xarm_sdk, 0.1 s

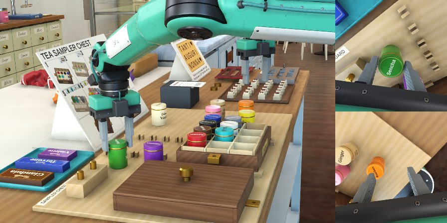R 464 -341 135, 0 1 -100, -70 -71 0, 61. L 715 143 67, 0 0 -100, -71 -71 0, 49. Base. Camera 231 1196 451, 31 -92 -26, -95 -31 -3
right.set_servo_cartesian([464.2, -341.2, 134.9, -179.9, 0.4, -44.8])
right.set_gripper_position(473)
left.set_servo_cartesian([714.6, 142.6, 67.2, -179.9, 0.0, -45.1])
left.set_gripper_position(381)
base.move(0.0, 0.0, 0.0)

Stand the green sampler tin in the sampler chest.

right.set_servo_cartesian([464.2, -341.3, 134.9, -179.9, 0.4, -44.8])
left.set_servo_cartesian([714.7, 142.3, 67.3, -179.9, 0.0, -45.1])
left.set_gripper_position(269)
base.move(-0.2, 0.0, 0.0)
